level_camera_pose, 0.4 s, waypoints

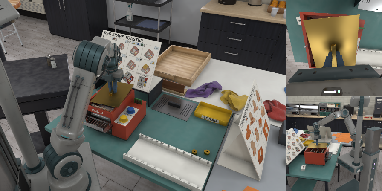R -156 692 1025, 0 100 -1, 95 0 -31, 13. Base. Camera 913, 0 58 82, 100 0 0
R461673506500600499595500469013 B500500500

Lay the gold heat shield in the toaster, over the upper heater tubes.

R454680512500600500590500456006
